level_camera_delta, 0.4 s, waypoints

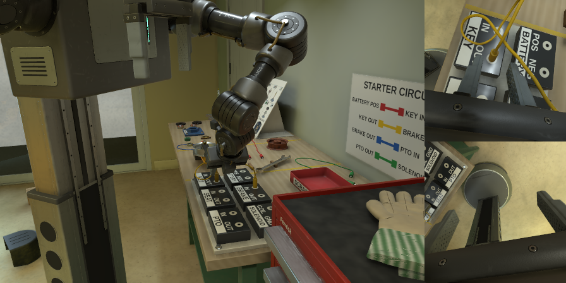R -73 34 518, 0 100 0, -43 0 -91, 110. L 11 366 909, -18 70 69, 97 1 25, 34. Base. Camera 454, -1 29 96, 100 3 0

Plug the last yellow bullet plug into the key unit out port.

R500500500 L558429494476494493500 B500500500
